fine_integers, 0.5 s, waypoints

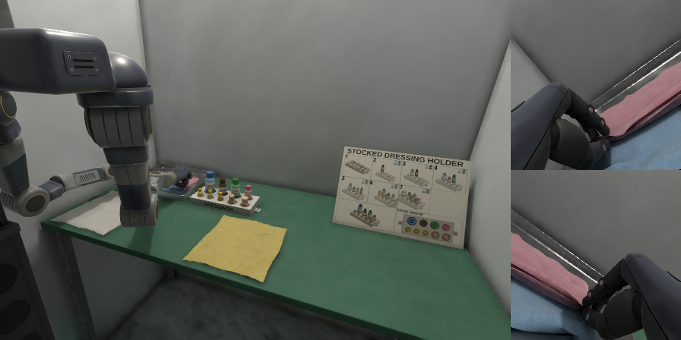R 652 46 32, 62 0 -79, 79 0 62, 0, tips 16 32 124, 23 45 124, 6 45 125, -10 43 56, -22 42 51. L 653 255 30, 62 0 -79, -79 0 -62, 0, tips 16 -32 124, 24 -46 124, 6 -48 124, -10 -43 56, -22 -42 51. Base. Camera -319 -621 541, 89 29 -36, 32 -95 3
65186,4582,3210,18367,18361,6319,0,1559,3199,12379,2293,4544,12407,595,4509,12489,-1045,4287,5584,-2196,4190,5078,65278,25530,3008,-18332,18432,-6390,44,1567,-3160,12361,2384,-4618,12395,628,-4790,12416,-996,-4311,5583,-2173,-4163,5087,0,0,0

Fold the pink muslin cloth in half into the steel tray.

64473,4582,3534,18367,18349,6324,0,1570,4091,12134,2140,4172,12199,548,4138,12288,-975,4324,5568,-2154,4191,5075,64529,25599,3162,-18377,18472,-6335,0,1630,-3972,12141,2203,-4279,12277,582,-4440,12231,-1007,-4337,5561,-2124,-4109,5157,-4,-25,-1
